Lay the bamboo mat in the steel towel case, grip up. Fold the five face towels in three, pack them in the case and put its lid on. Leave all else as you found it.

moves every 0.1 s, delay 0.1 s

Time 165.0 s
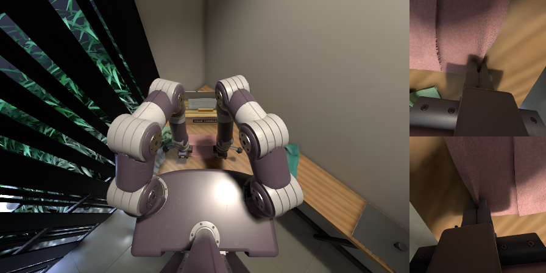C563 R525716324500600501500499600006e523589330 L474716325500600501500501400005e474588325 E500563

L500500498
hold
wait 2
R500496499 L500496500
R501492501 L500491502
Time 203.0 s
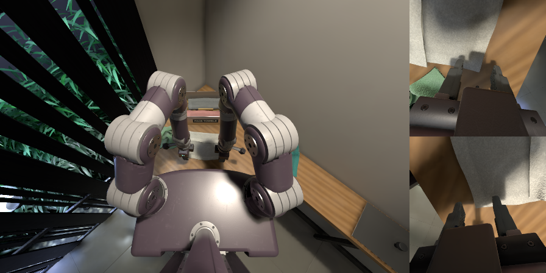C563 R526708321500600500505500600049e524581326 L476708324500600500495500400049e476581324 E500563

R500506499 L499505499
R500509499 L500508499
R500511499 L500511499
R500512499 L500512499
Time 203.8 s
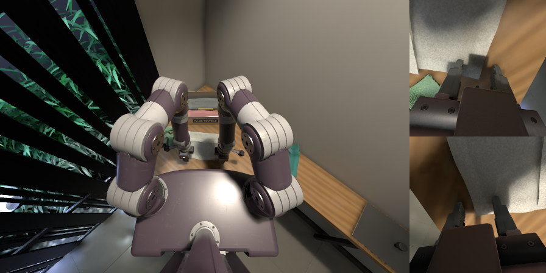C563 R527715321500600500505500600049e524588328 L476715323500600500495500400049e477588326 E500563

hold
hold
R500501500499500500476 L500501499499500500476
R500500499499500500460 L500500499499500500460
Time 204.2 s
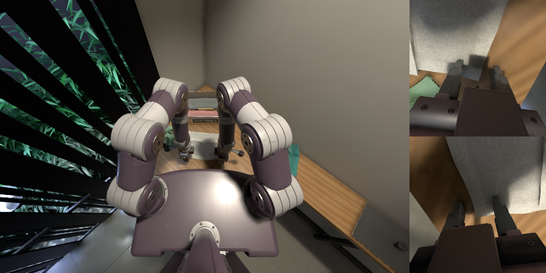C563 R527715322500600501505499600049e523589329 L476716324500600501495501400049e477588326 E500563

R500500499499500500460 L500500499499500500460
R500500498499500500493
R500500498
L500500498
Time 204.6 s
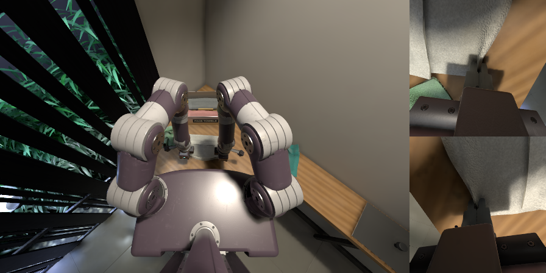C563 R526715321500600500505500600006e523588328 L476715324500600500495500400004e477588326 E500563

hold
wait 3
R501496500 L500496500
R501491502 L500491502
R501486506e502493500 L500486505e495487491
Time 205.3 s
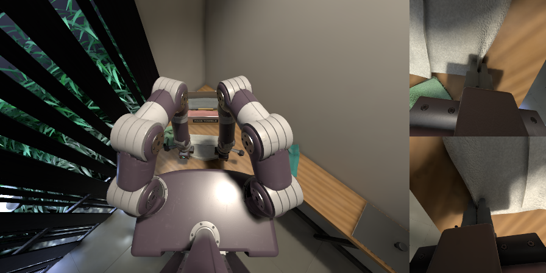C563 R527714321500600500505500600006e524588328 L476714324500600500495500400004e477587326 E500563

R501483508 L500483508
R501483509 L501483510
R501485511 L501485511
R501488513 L501487513
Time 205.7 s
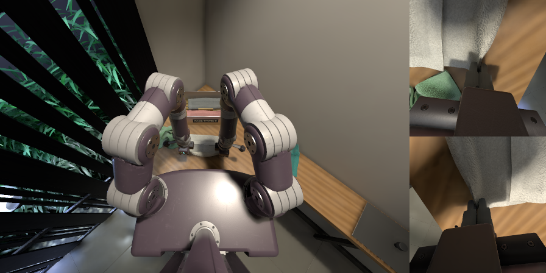C563 R527708325500600500505500600006e526581328 L476708328500600500495500400004e475581323 E500563

R501489515 L502488515
R501490516 L502490516
R502491517 L502492517
R502493518 L501494518
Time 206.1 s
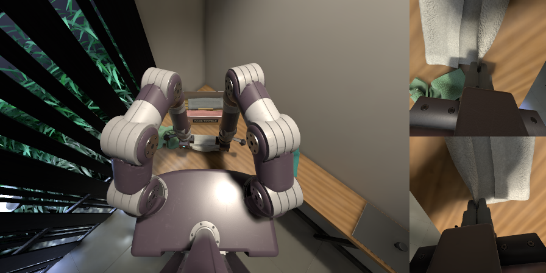C563 R527703332500600500505500600006e528577327 L476703334500600500495500400004e474577323 E500563

R502496518 L501496519
R501499519501500500500 L502498519
R501501518 L502501519
R502502519 L502502519
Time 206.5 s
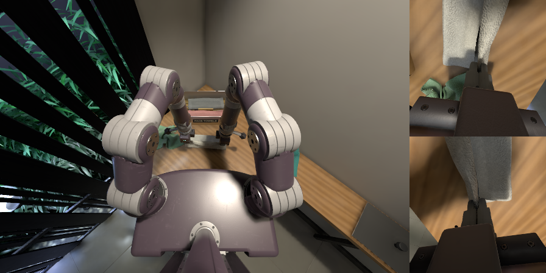C563 R528702340500600500505500600006e531576328 L477702343500600500495500400004e473577324 E500563

R502503519 L501504518
R502505516 L501505517
R501507515 L501507515
R501510513 L501510513
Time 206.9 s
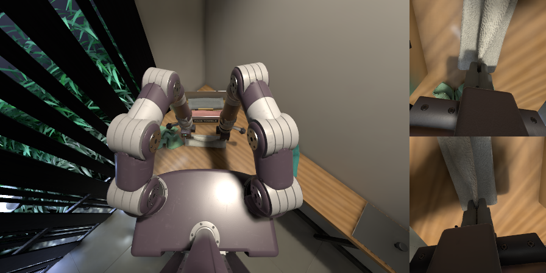C563 R528704347500600500505500600006e532579331 L477705350500600500495500400004e472581327 E500563

R501512511 L501512512
R501512509 L501512509
R501510506 L501509506
R500505502 L501505502
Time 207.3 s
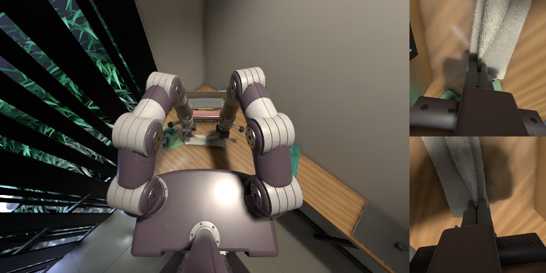C563 R528710352500600500505500600006e533584333 L478710355500600500495500400004e472586330 E500563

hold
L500499499
hold
hold
R500499500500500500521 L500499499500500500522
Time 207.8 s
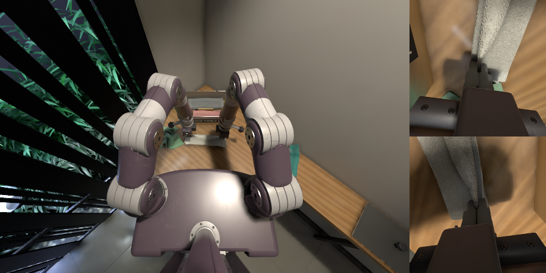C563 R528710353500600500505500600006e533586334 L478711356500600500495500400004e472588331 E500563

L500499499
hold
hold
hold
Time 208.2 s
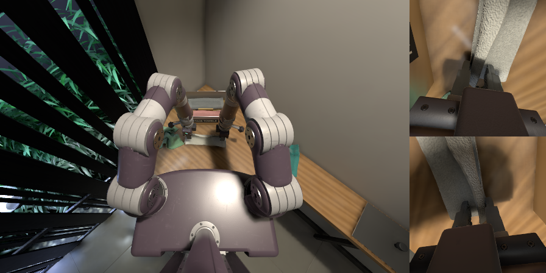C563 R528710353500600500505500600027e533586334 L478711355500600500495500400026e472588330 E500563

hold
hold
hold
R500495502 L500495503
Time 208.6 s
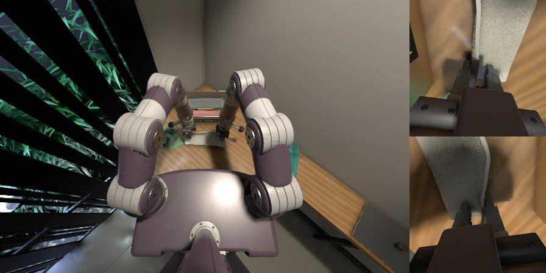C563 R528710353500600500505500600027e533586334 L478711355500600500495500400026e472588330 E500563

R501490505500500500503 L500489506500500500503
R501484506 L501484506
R500482504500500500506 L501482503501500500507
R500482499502500500500 L500482498502500500500
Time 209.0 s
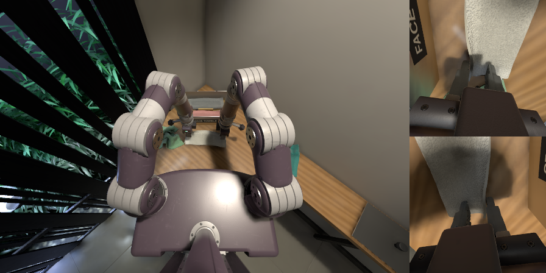C563 R529707354500600500505500600030e534583333 L478707357500600500495500400029e472585330 E500563

R499483493503500501508 L500484492503500500507
R498486485504500501500 L500486484504500499500
R498489479504500501503 L500489478504500499504
R498495478505500501500 L499495477504500499500
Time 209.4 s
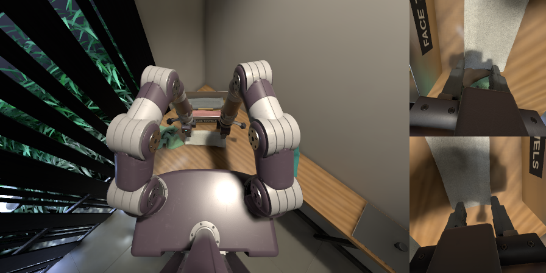C563 R528700352499600504505496600044e534576330 L478700355501600504495504400043e472578326 E500563

R498500479504500501500 L500500479504500498500
R497507480504500501500 L500506481504500498500
R497510482504500501503e496504498 L500511482504500498503e504505502
R499512484504500501500 L500512485504500499500e504508504
